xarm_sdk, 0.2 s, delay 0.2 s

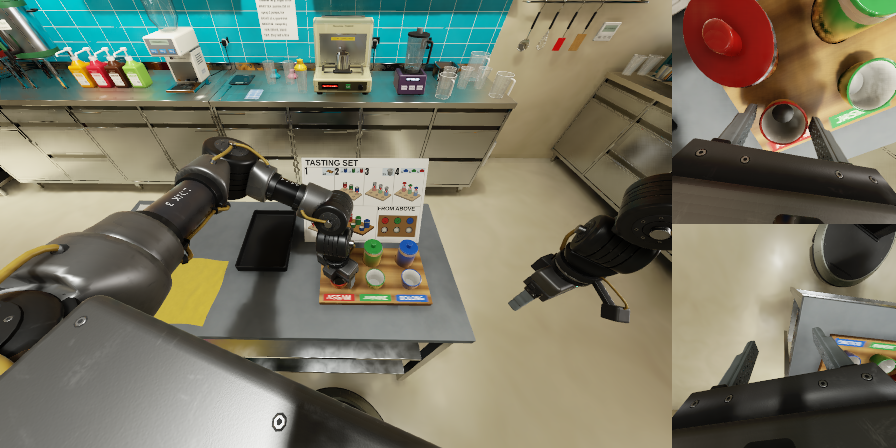R 485 -310 192, 0 0 -100, -63 77 0, 76. L 459 137 53, 11 -4 -99, -31 -95 1, 73. Base. Head 20 49. Camera 124 27 703, 62 23 -75, 34 -94 0
right.set_servo_cartesian([484.7, -310.2, 192.5, 179.9, 0.2, -140.6])
right.set_gripper_position(591)
left.set_servo_cartesian([459.4, 137.0, 52.6, 179.5, -6.5, -18.1])
left.set_gripper_position(564)
base.move(0.0, 0.0, 0.0)
head.move(20.0, 48.8)

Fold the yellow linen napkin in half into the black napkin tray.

right.set_servo_cartesian([484.7, -310.0, 192.7, 179.9, 0.2, -140.6])
left.set_servo_cartesian([459.2, 137.8, 58.3, 179.5, -6.5, -18.0])
left.set_gripper_position(602)
